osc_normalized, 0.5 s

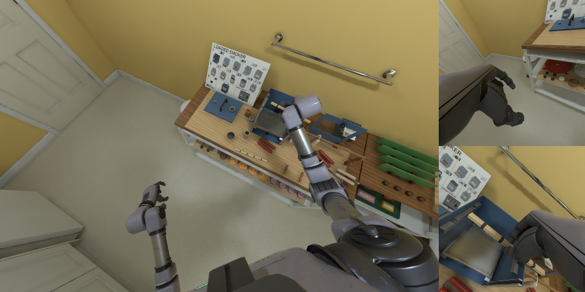R 503 -508 301, 4 -4 -100, 68 -73 6, 5, tips 15 36 124, 21 56 125, 5 55 125, -12 43 56, -28 40 50. L 363 237 126, 2 -27 -96, -99 -13 1, 36, tips 15 -11 124, 24 -81 126, 5 -43 74, -11 -40 66, -27 -38 59. Base. Camera 213 -19 935, 34 -12 -93, -33 -94 0

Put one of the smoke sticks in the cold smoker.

[0.489, -0.232, -0.075, 0.013, 0.000, -0.010, 1.00, 0.000, 0.000, 0.000, 0.000, 0.000, 0.000, 0.000, 0.000, 0.000, 0.000, 0.000, 0.000, 0.000, 0.000, 0.000, 0.000, 0.000, 0.000, 0.000, 0.000, 0.000, 0.25, 0.000, 0.000, 0.000, 0.000, 0.000, 0.000, 0.000, 0.000, 0.000, 0.000, 0.000, 0.000, 0.000, 0.000, 0.000, 0.000, 0.000, 0.000]
